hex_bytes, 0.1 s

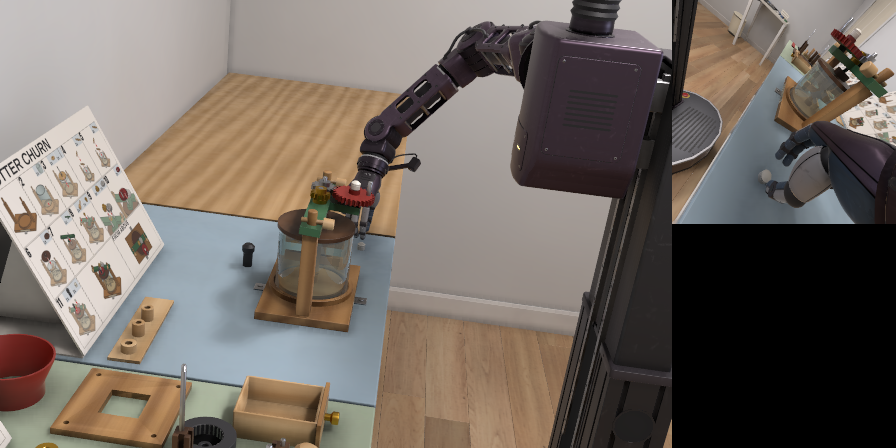R 122 668 1601, 0 100 0, -37 0 -93, 26, tips 13 19 104, 20 58 105, 6 58 105, -8 34 55, -18 33 50. Base. Camera 710, 4 38 92, 99 -10 0

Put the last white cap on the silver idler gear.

7F6800849800800800AD7800800800800800800800800800800800800800800800800800800
